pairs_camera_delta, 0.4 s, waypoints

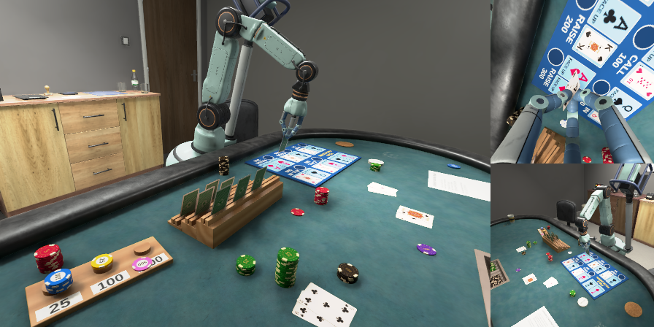R 175 -121 1060, -21 86 46, 74 45 -50, 0, tips 0 -8 147, 6 5 147, -7 5 147. Base. Camera 1148, 5 -94 -35

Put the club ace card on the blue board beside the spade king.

position x=+45 y=-7 z=+90 rotation rx=+2.3 ry=+0.6 rz=+2.6 grip=-1 thumb thumb_x=+0 thumb_y=+4 thumb_z=-1 index index_x=-5 index_y=-4 index_z=-3 middle middle_x=+4 middle_y=-4 middle_z=-2 | base forward=+0 left=+0 turn_left=+0.0
